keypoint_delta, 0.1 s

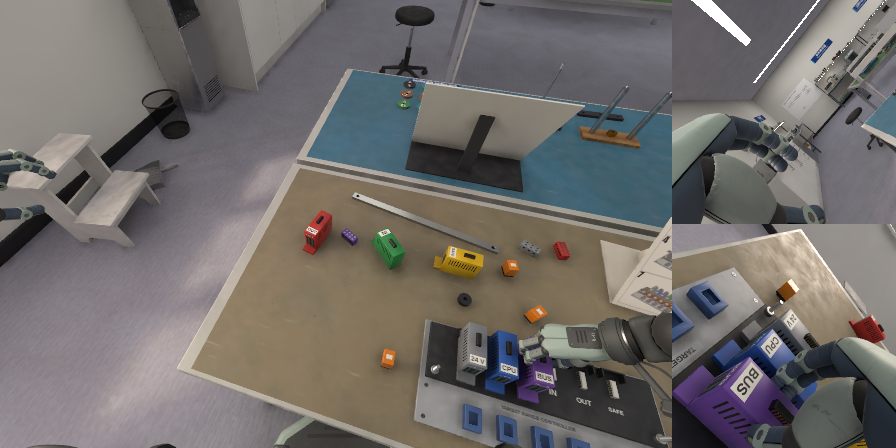R 369 580 135, 0 100 -2, -96 1 28, 28, tips 12 17 104, 19 58 105, 5 58 105, -9 36 47. L -422 311 297, 23 76 61, -26 65 -72, 40, tips 13 -13 104, 20 -65 106, 6 -66 105, -8 -34 55. Base. Head 0 53. Camera 1493, 0 79 61, 100 0 0

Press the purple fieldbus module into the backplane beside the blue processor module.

R500509499485500503514500495t503523494i499488497m500489496r500500500 L500500500498503496501497502t500500500i500500500m500500500r500500499 B500500500
